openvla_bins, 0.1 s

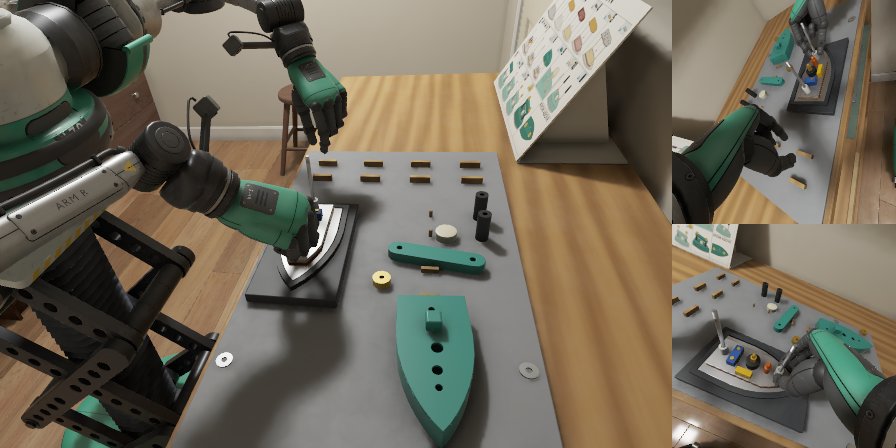R -52 24 607, 16 54 83, 98 1 -20, 2, tips 15 34 125, 16 59 126, 7 43 69, -10 41 61, -21 40 56. L -32 -145 784, 9 79 60, -54 -47 70, 13, tips 15 -28 125, 15 -66 126, 7 -44 73, -9 -40 66, -21 -39 59. Base. Camera 442, -9 -80 -60

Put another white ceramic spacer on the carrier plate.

128 128 128 128 128 128 2 128 126 128 128 130 128 128 128 128 128 128 128 128 128 128 128 128 128 128 128 128 33 128 128 128 128 128 128 128 128 128 128 128 128 128 128 128 128 128 128
